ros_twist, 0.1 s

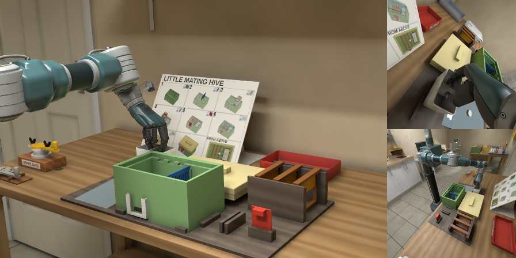R 643 -32 100, -1 0 -100, 0 -100 0, 20, tips 15 29 124, 24 64 126, 7 64 125, -10 40 66, -21 39 59. Base. Camera -484 -1066 553, 76 60 -25, 61 -79 -4

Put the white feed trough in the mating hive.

twist: {linear: {x: -0.002, y: 0.000, z: -0.016}, angular: {x: 0.00, y: 0.00, z: 0.00}}
gripper: {position: 0.014}
thumb: {thumb_x: 0.000, thumb_y: -0.012, thumb_z: 0.000}
index: {index_x: 0.000, index_y: 0.000, index_z: 0.000}
middle: {middle_x: 0.000, middle_y: 0.012, middle_z: 0.000}
ring: {ring_x: 0.000, ring_y: 0.000, ring_z: 0.000}
little: {little_x: 0.000, little_y: 0.000, little_z: 0.000}
cmd_vel: {linear: {x: 0.000, y: 0.000}, angular: {z: 0.00}}
